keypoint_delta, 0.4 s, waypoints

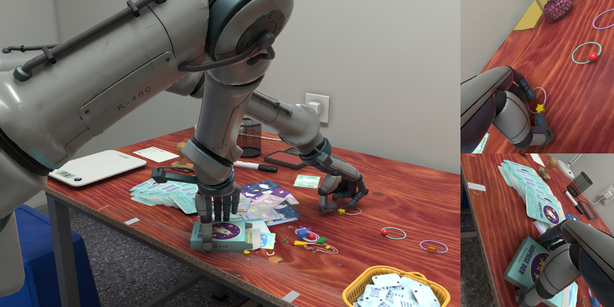R -40 422 801, 0 100 0, 4 0 100, 88, tips 15 -3 123, 21 100 120, 4 102 123, -12 102 120, -28 99 99. L 232 435 915, 0 100 -1, -93 0 -38, 13, tips 17 -25 104, 17 -70 105, 6 -36 87, -9 -32 78, -19 -32 70. Camera 1139, 0 32 95, 100 1 0

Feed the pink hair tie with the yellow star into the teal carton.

R500502500500500496500500505t500496500i500501500m500499500r500500500l500500500 L500508500496500498504500502t500500500i499500500m500500500r500500500l501500499
